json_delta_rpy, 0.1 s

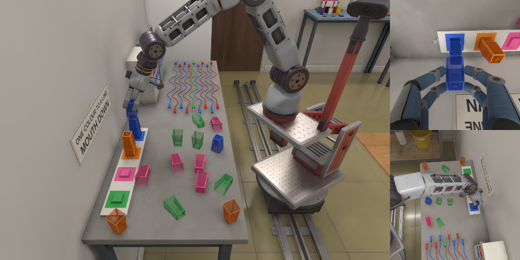R 956 -181 173, 37 -21 -90, 49 87 0, 32, tips 18 -23 147, 18 24 147, -18 23 147, -18 -22 147. Base. Camera 1152 667 680, -39 -69 -61, -87 50 0

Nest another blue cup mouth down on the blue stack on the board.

{"arm": {"position": {"x": 1.2, "y": 0.4, "z": -10.4}, "grip": 0.13}}
